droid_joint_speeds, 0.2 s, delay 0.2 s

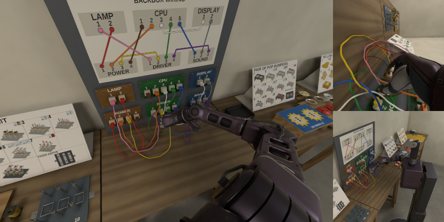R joints 6 67 -19 99 100 -34 -99, 493 -326 1006, 67 -11 -73, 19 98 3, 34, tips 13 8 104, 13 71 105, 5 37 63, -8 34 55, -18 32 50. Torso joints 802. Base. Head -37 43. Camera 116 -54 1528, 58 -44 -68, -60 -80 0

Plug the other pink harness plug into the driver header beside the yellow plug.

[-1.79, 0.10, 1.55, 0.26, 0.55, 0.13, -0.56, 0.58, 0.000, 0.000, 0.000, 0.000, 0.000, 0.000, 0.000, 0.000, 0.000, 0.000, 0.000, 0.000, 0.000, 0.000, 0.000, -0.003, 0.000, 0.000, 0.00, 0.00, 0.00]
